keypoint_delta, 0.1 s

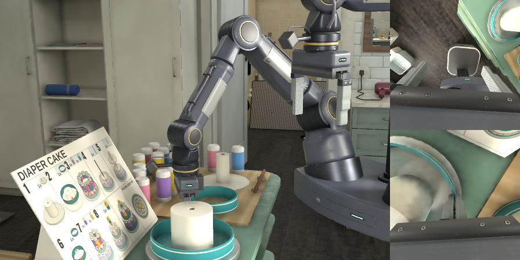R -33 529 1248, -1 100 0, -17 0 99, 1. L 234 200 968, 0 100 0, -50 0 87, 110. Base. Camera 576, 0 23 97, 100 2 0

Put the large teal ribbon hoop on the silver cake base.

R501500500501500490497500511 L500500500500500500500500500 B500500500
